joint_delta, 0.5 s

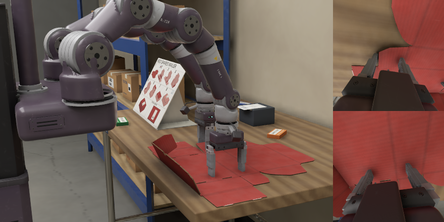R joints -13 50 45 56 0 29 -76, 485 -88 15, 0 0 -100, 100 -1 0, 94. L joints -1 66 24 54 5 40 -8, 541 168 18, -5 -6 -100, -7 -100 6, 61. Torso joints 782. Base. Camera -133 -1180 494, 35 91 -23, 93 -37 -3

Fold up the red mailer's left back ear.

R500520502489502487495500 L486465501520500511514500 T499 B500500500
